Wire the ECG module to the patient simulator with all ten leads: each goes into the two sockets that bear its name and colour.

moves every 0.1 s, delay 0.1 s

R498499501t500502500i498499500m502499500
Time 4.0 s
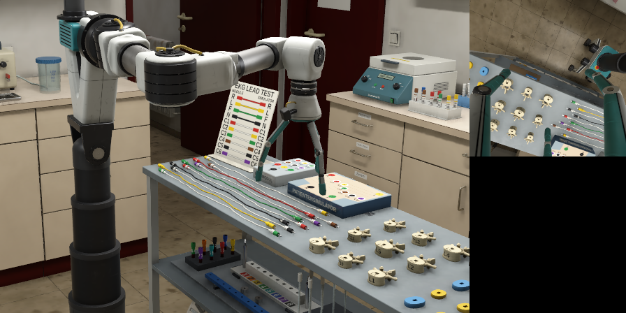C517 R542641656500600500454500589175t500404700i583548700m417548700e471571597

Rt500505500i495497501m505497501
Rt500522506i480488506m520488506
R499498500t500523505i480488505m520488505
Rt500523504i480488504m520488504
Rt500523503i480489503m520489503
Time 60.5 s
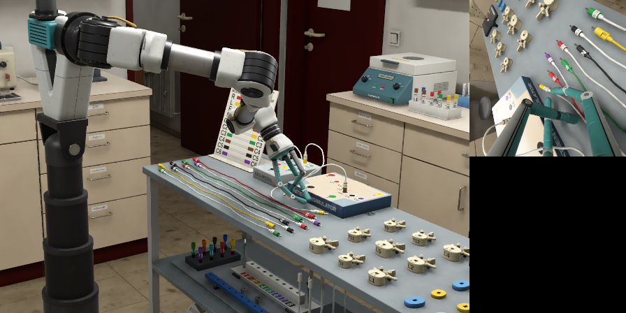C517 R556686750548579461439562550041t500553654i512507700m489507700e514586698

R498497501
hold
hold
hold
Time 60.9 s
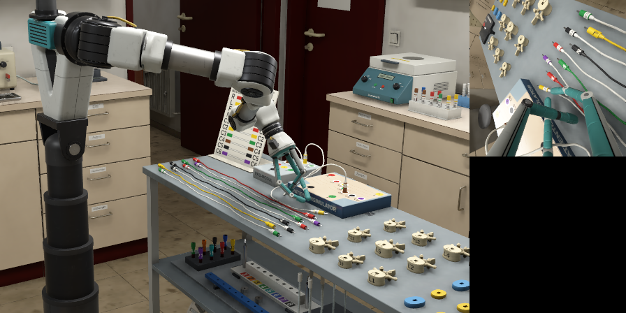C517 R556686751546579459442561553041t500553654i512507700m489507700e514586699

R500501498499497500500
R502503497499493500500
R503506495500488500500
R504508494500485500500
R505510493500484500500
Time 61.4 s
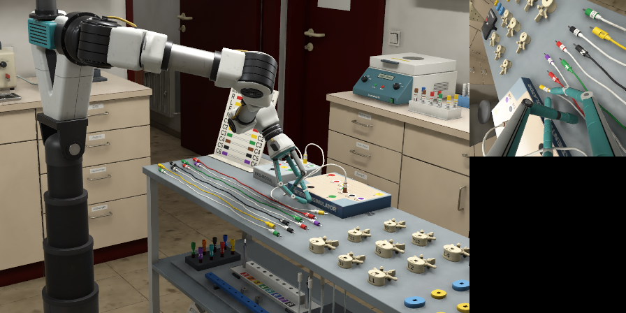C517 R558687750549579463437562547041t500553654i512507700m489507700e514587695

R506511493500484500500
R505510495500487500500
R504509496500492500500
R503508498500496499500
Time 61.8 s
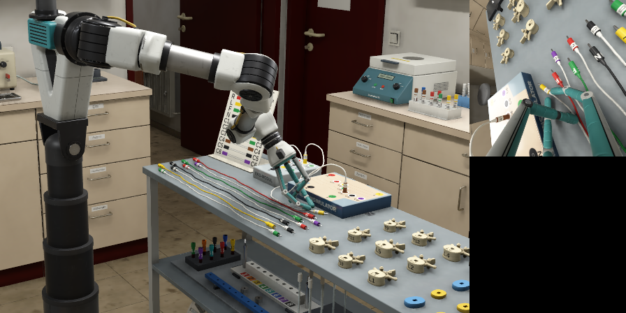C517 R560692748555579472429562535041t500553654i512507700m489507700e513587690

R503507498
R501505499
hold
hold
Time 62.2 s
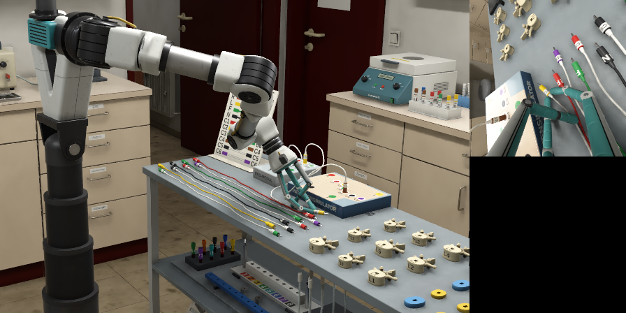C517 R562694748556578473429562533039t500553654i511505699m489506699e513588690

Ri501503500m499502501
Ri485493494m515493494
hold
hold
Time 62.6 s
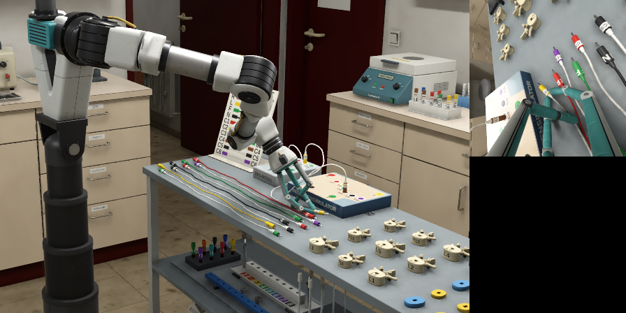C517 R562694747556578473429562533033t500553654i507503698m493503698e513588690

Ri490499497m510499497
Ri490500497m509500497
hold
Ri491500497
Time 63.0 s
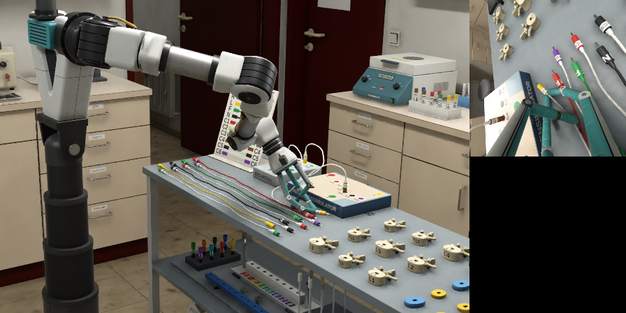C517 R562695747556578473429562533032t500553654i507502697m493501697e513588690

hold
hold
hold
R492485504501502503500
R486471507503505505500
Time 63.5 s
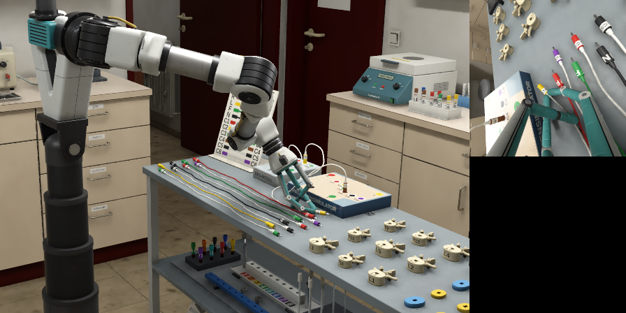C517 R561694747555579473429561534032t500553654i507502697m493501697e513588690

R482452512506509509500e503474490
R483443514509513512500e503469489
R494443517514517514500
R506451517517520516500
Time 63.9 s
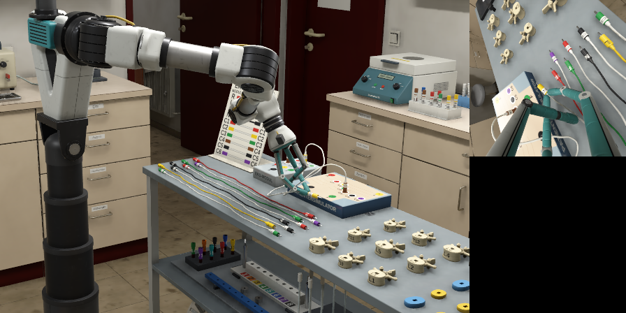C517 R555677752541588475428548550032t500553654i507502697m493502697e514578686

R517458516519522517500
R521461515520522517500
R522462515521522516500
R522463514521521516500
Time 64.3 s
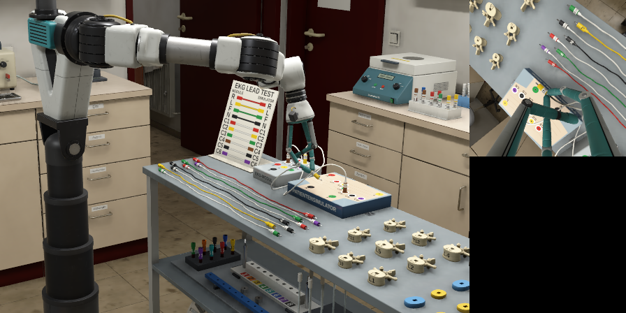C517 R561664759517598490438519576032t500553654i507502697m493502697e514573682

R523466514522521515500
R523469514522521514500
R522474514523522512500e499498493
R521478514524522510500e499500491
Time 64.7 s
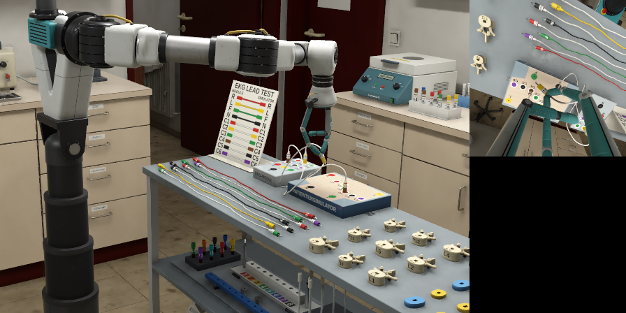C517 R568653766500599515460486590032t500553654i507502697m493502697e514571680

R521483515525522508500
R521488515525521505500
R521494515526521503500
R521497516526521502500
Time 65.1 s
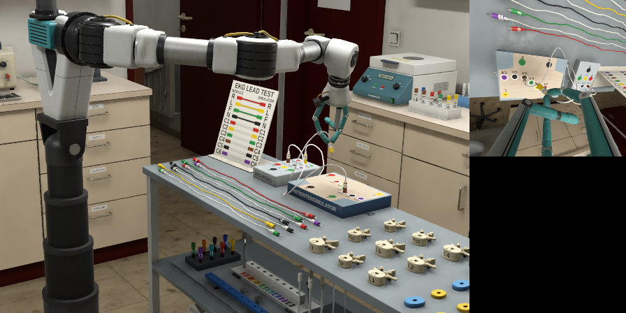C517 R576648773500590544486456589032t500553654i507502697m493502697e512573674

R520499516526522501500
R519502516526522500500
R517511515524520500500
R514520513522518500500
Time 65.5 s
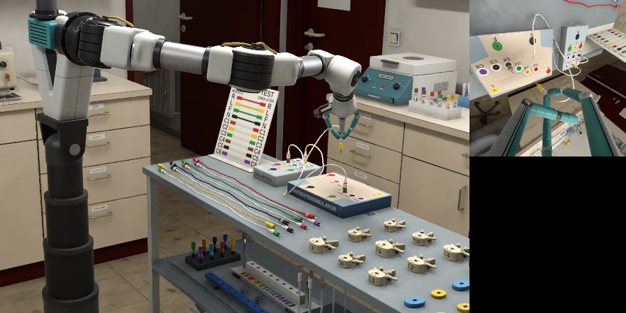C517 R585649780514572568508431572032t500553654i507502697m493502697e510579667

R509530510515512500500
R504535505e499518506
R500537503503502499500
R497538501
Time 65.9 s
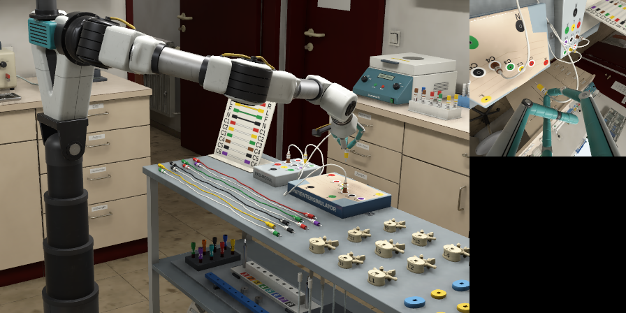C517 R588660783521563575516422561032t500553654i507502697m493502697e509586668

R497535501
R497529500
R497518501
R498509500
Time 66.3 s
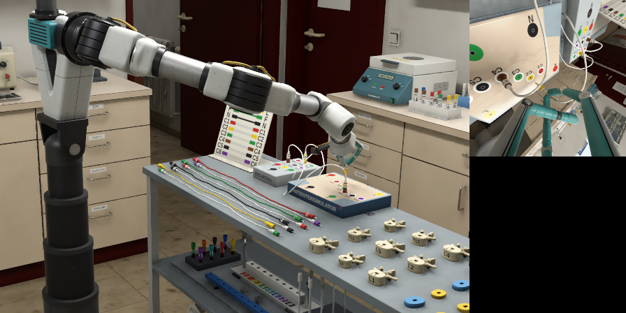C517 R588671783521563575515422561032t500553654i507502697m493502697e508591671

hold
hold
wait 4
R497497501
hold
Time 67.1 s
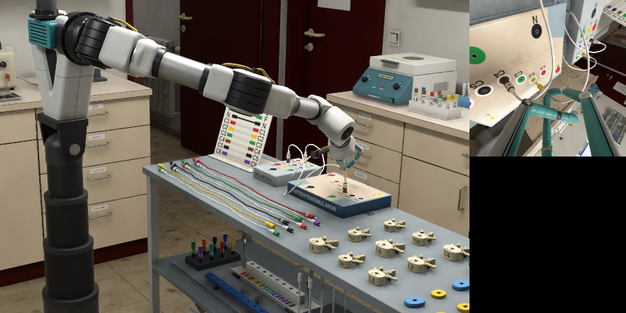C517 R588672783521563575515422561032t500553654i507502697m493502697e508592671

hold
hold
R497502499502500500500
R497505498504500500500
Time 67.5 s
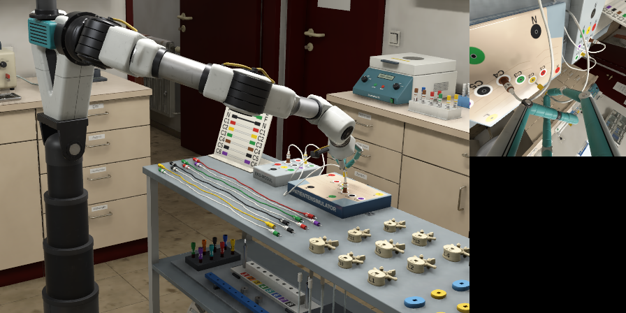C517 R588672783521562575515422560032t500553654i507502697m493502697e508592671

R497507497
R498505499
R498504500
R497504501
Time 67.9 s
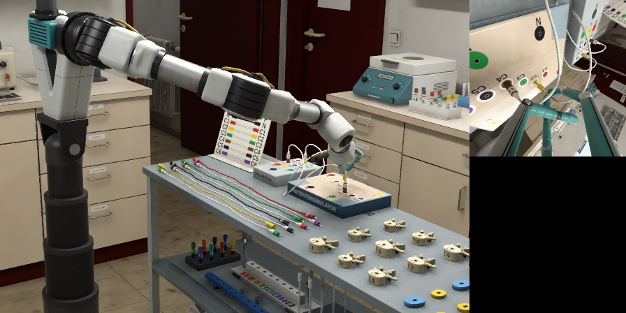C517 R588675783521560577515420558032t500553654i507502697m493502697e508595671

R498503500
R498503500
hold
hold
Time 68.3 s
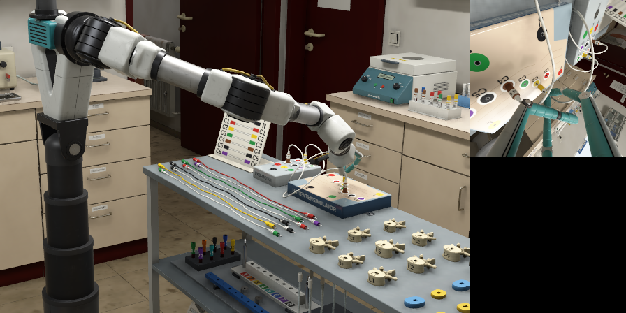C517 R588676783521560577515420558033t500553654i507503698m493503697e507596671

hold
hold
hold
R497503499
R497506498
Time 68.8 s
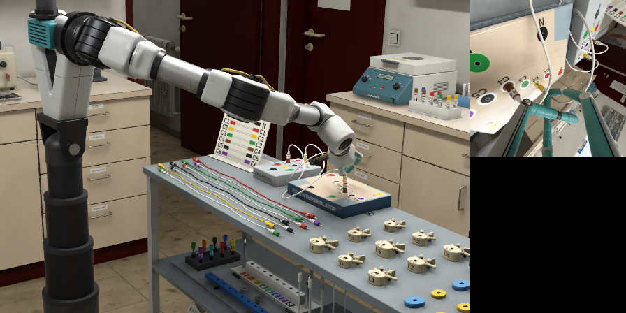C517 R588676783521560577515420558033t500553654i507503698m493503698e507596672

R497509498
R497512498500500500500
R497514498
R497514497e498507504
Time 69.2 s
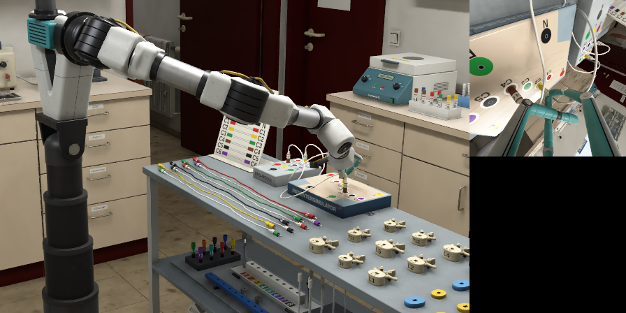C517 R588679782522559578515419557036t500553654i507507698m493507698e507598672

R496515497i491493496m509493496
R496516497i491490496m509491496
R496515497i492489496m509489496
Ri491492497m509491497
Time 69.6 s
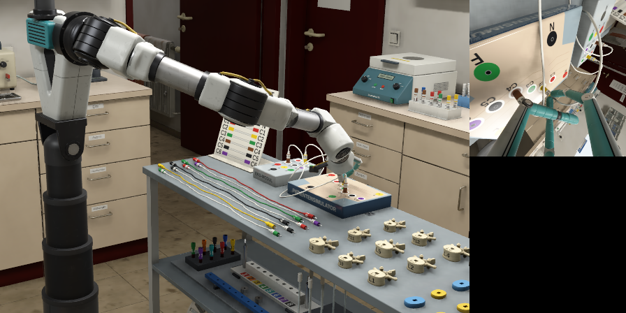C517 R588681781522558578515419556039t500554654i507510698m493509698e507599672

R496511497
R496509498m509491496
R497504500
R498498503
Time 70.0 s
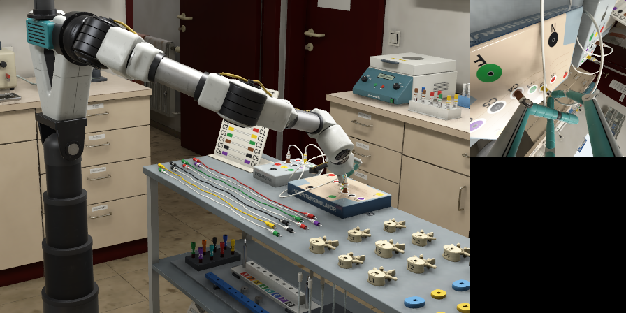C517 R588681781522558578515419557040t500553654i507512698m493511698e506599672

R498493505
R499490506
R499491505i492495497m509495497
R498493503i492500498m508500498
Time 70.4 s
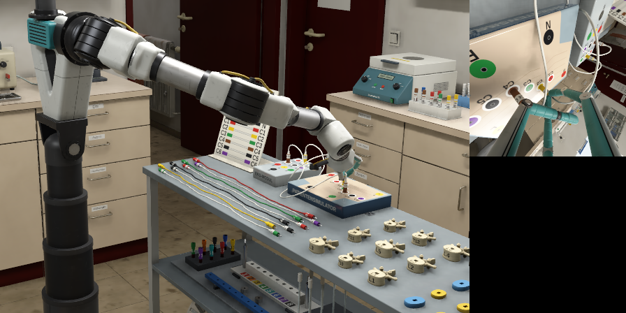C517 R588679782521560577516420558032t500553654i507503698m494503697e507597672

Ri492503498m506503498
Ri493503498
hold
Rm506502499
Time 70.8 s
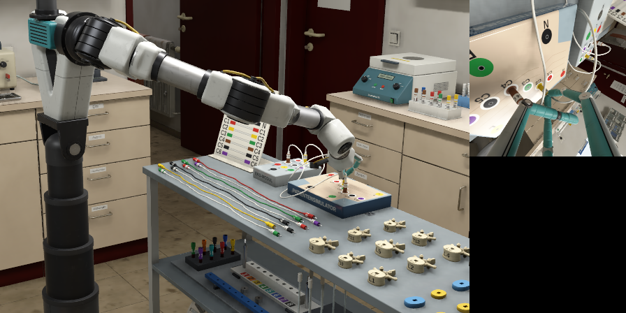C517 R588679783521560577516420558032t500553654i505504697m494504697e507597672

Ri508505500m492505500
Ri507504499m494504498
Ri507504499m494503498
Ri504501501m497501501
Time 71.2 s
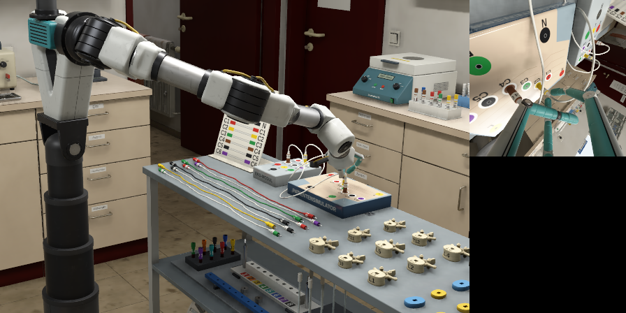C517 R588678783521560577515420558041t500553654i512508696m488507695e507597672

Ri501499502m500499503
Ri499499502m503498502
Ri498499501m502499502
Ri498499501
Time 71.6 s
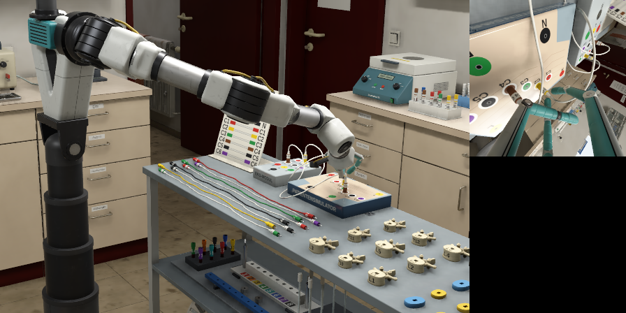C517 R588678783521560577515420558041t500553654i513507698m489506698e507597672

hold
Rm500500501
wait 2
R497484497499502500500
R495468493498503500500e502476484
R491448490497506502500
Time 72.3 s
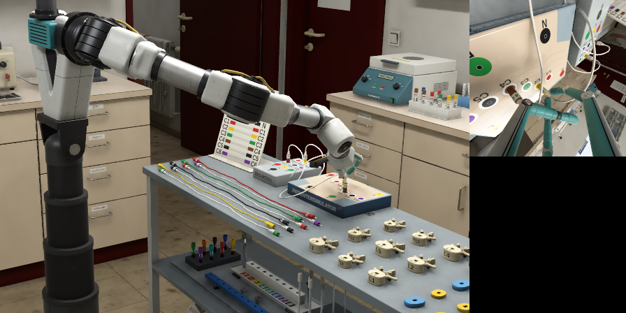C517 R588676782522560577516420558040t500553654i511507699m488507700e508593669

R484442491495509504500
R477453501494512506500
R471471512494514508500e498487490
R468485521494516510500e500502501
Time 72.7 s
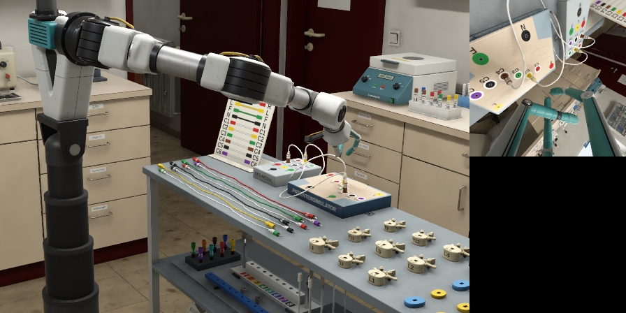C517 R583659780527566570527425561040t500553654i511507699m488507700e507581661

R463491528493519512500
R457493535491523514500
R452494540490526516500
R451495542490527516500
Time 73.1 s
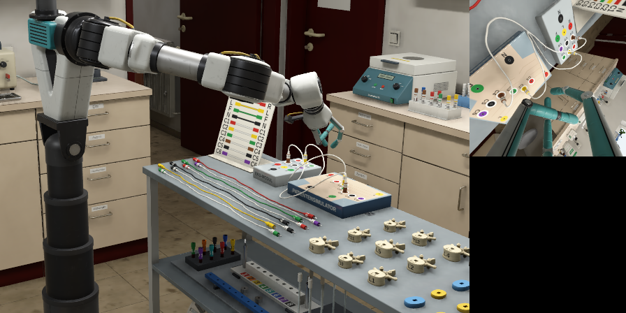C517 R570657789531577556552437558040t500553654i511507699m488507700e509584669

R451495542489528517500e514500558
R451496541489528517500e512498564
R451496541489527517500e509496569
R451497541489527517500e504497570
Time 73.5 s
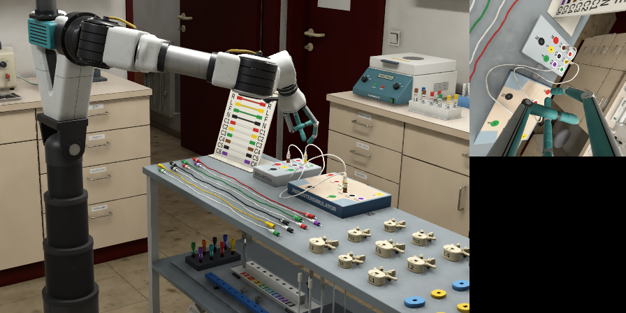C517 R553657802529589535580457542040t500553654i511507699m488507700e514584691

R452497541489527517500e499497572
R452497541489527517500e494497573
R452498541489527517500e489497573
R452500541490527518500e485498569
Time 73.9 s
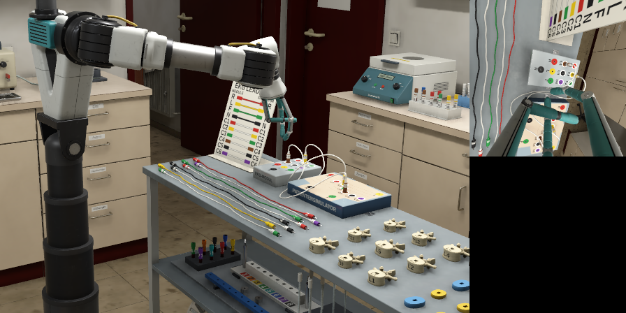C517 R538657814519597517595477520040t500553654i511507699m488507700e513583710

R452502541494527518500
R451505540497527518500
R451510538502527518500
R451513537505527518500
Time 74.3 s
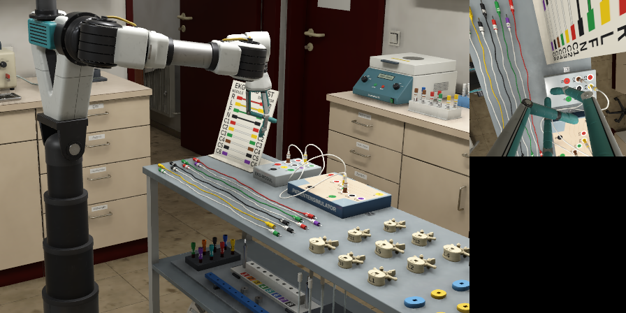C517 R518659830498600505599503484040t500553654i511507699m488507700e506585736

R452516535508528517500
R452517535510528516500e492525504
R452518535511528516500e493527499
R452518535511527516500
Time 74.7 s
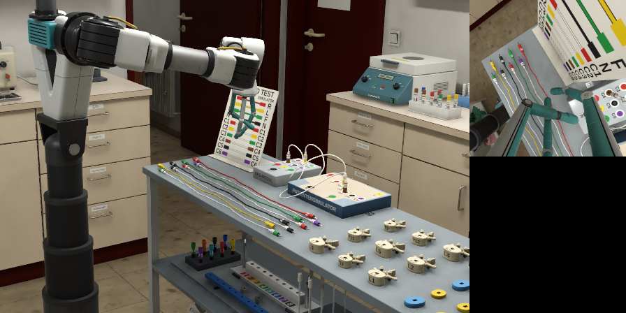C517 R500664843481597517585525453040t500553654i511507699m488507700e503594739

R451520535511527516500
R450522535510527516500
R457527532509523514500
R466533526506516510500
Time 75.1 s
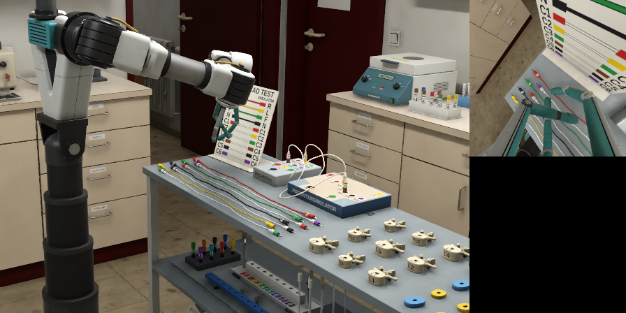C517 R482672857472589537559546433040t500553654i511507699m488507700e498606738

R479535518504509505500e485523506
R487531512
R493522507
R496512503
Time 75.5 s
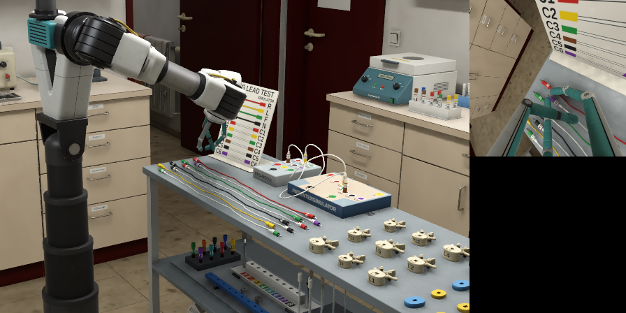C517 R475683864470585543548553430040t500553654i511507699m488507700e493613741

R498505501
hold
hold
hold
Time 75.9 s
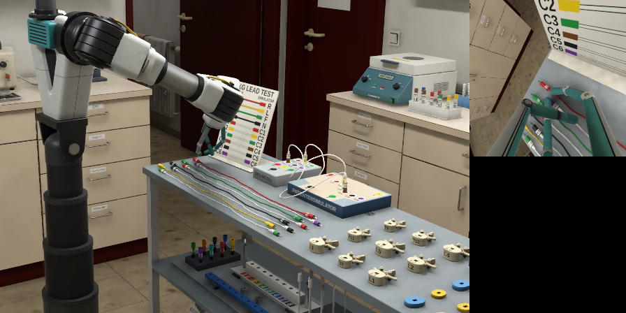C517 R475685864470585544548553430040t500553654i511507699m488507700e493614741

hold
hold
R499499500
R499500500
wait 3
R497503502
R495508505
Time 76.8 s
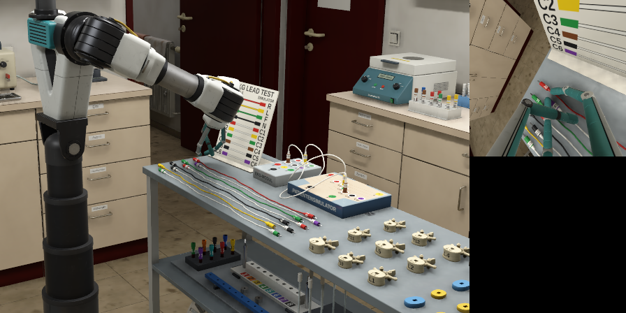C517 R475686864470585544548553430040t500553654i511507699m488507700e493614741

R492513507
R492515508500500500500
R492514508
R494512506
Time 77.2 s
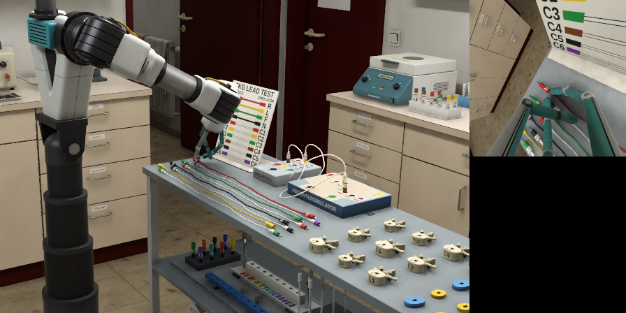C517 R473690867470585544548553430040t500553654i511507699m488507700e489616744

R495510504
R496509503
hold
hold
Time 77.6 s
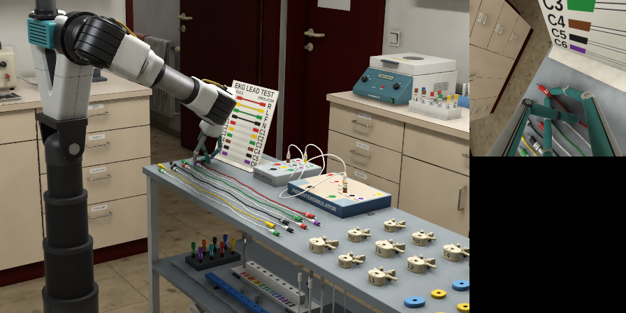C517 R471694869470585544548553430039t500553654i511506699m489505699e487617746

Ri502502501m500504500
Ri503503502m500506501
Ri503504503m500508501
Ri503505503m499509502
Ri487494495m514495495
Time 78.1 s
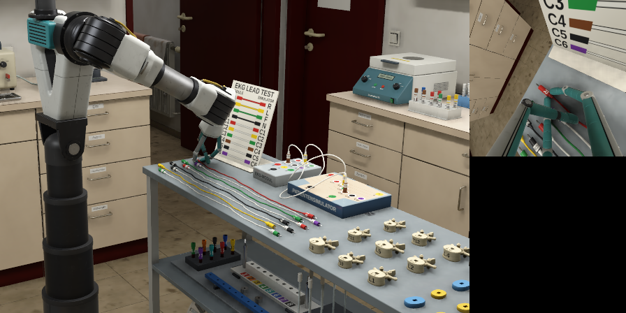C517 R471694869470585544548553430039t500553654i511506699m489506699e487617746

hold
Ri490495496m510495496
Ri491500497m507501498
Ri491501498m507502499
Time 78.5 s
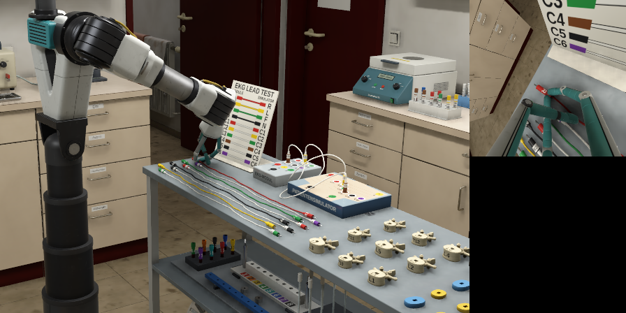C517 R471695868470585544548553430033t500553654i508502698m493503697e487618746

hold
Ri492500498m506502499
hold
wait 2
R502487495498498498500
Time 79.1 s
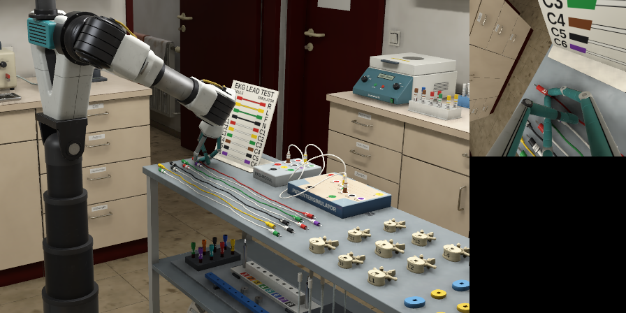C517 R471694869470585544548553430033t500553654i508503698m493504698e487618746

R507473489496496496500
R514456483493493493500e520469499
R518448479490491490500i491498497m507499498e521459503
R523446480487487485500i490497496
